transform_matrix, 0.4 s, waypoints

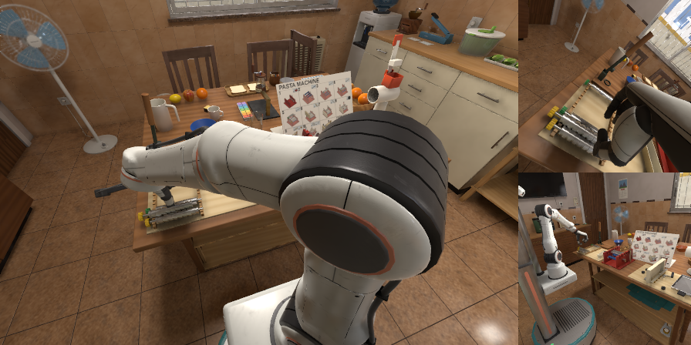R 527 278 117, 5 -2 -100, 100 2 5, 14, tips 24 41 154, 24 91 156, 9 62 105, -14 57 94, -30 55 85. Base. Head -18 46. Camera 18 133 675, 66 -21 -72, -30 -95 0
matrix: -0.016 0.999 0.046 0.527 1.000 0.017 -0.020 0.278 -0.021 0.045 -0.999 0.117; gripper: 0.014; thumb: 0.024 0.041 0.154; index: 0.024 0.091 0.156; middle: 0.009 0.062 0.105; ring: -0.014 0.057 0.094; little: -0.030 0.055 0.085
base: 0.000 0.000 0.000
head: -0.308 0.800

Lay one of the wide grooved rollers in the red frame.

matrix: -0.016 1.000 0.020 0.525 1.000 0.017 -0.014 0.304 -0.014 0.020 -1.000 0.059; little: -0.030 0.055 0.084
head: -0.306 0.801
